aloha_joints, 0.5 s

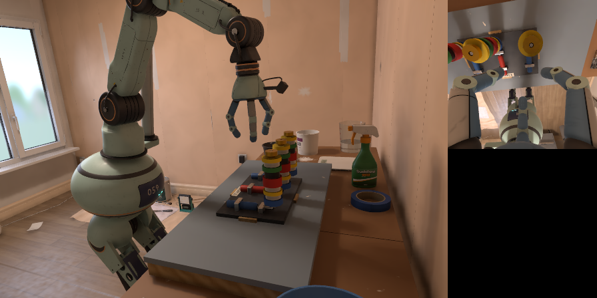R joints 11 17 96 2 59 116, 474 -88 1035, 1 0 -100, -61 -79 -1, 69, tips 0 -43 146, 37 22 147, -36 22 147. Torso joints 263. Base. Camera 713 -818 1196, -39 88 -25, 92 38 -8
[0.187, 0.288, 1.674, 0.038, 1.026, 2.021, 0.49, 0.000, -0.043, 0.146, 0.037, 0.022, 0.147, -0.036, 0.022, 0.147, 0.263, 0.000, 0.000, 0.000]

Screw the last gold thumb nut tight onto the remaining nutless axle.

[0.120, -0.030, 2.004, 0.027, 1.019, 2.092, 0.50, 0.000, -0.043, 0.146, 0.037, 0.022, 0.147, -0.037, 0.021, 0.147, 0.263, 0.000, 0.000, 0.000]
